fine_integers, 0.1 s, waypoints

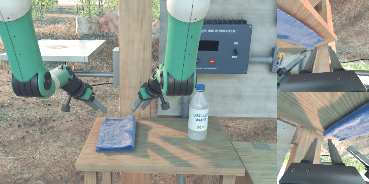R 474 -96 67, 58 37 -72, -55 83 -2, 36. L 457 58 68, 55 -45 -70, 59 80 -6, 36. Base. Camera -689 -80 491, 96 -1 -29, -1 -100 1
47368,-9632,6742,-6978,22901,2515,3626,45707,5833,6804,7160,22743,-3758,3641,0,0,0

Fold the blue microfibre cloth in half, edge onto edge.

47355,-7879,6482,-5984,23356,2286,3626,42927,5626,6551,7220,22692,-3839,3641,58,56,2
